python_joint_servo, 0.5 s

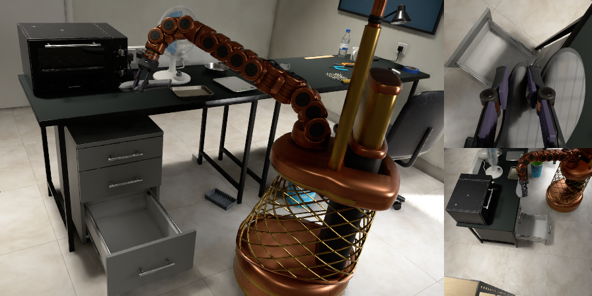R joints -12 23 13 0 23 33 -92, 794 64 883, 19 49 -85, 98 -13 15, 22. Torso joints 432. Camera 142 1538 1469, 16 -87 -47, -97 -23 11
arm.servo_j([-0.215, 0.405, 0.225, 0.009, 0.399, 0.584, -1.605])
arm.gripper.move(0.022)
torso.move(0.432)

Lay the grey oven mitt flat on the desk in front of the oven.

arm.servo_j([-0.082, 0.469, 0.197, -0.024, 0.500, 0.573, -1.674])
arm.gripper.move(0.013)
torso.move(0.433)
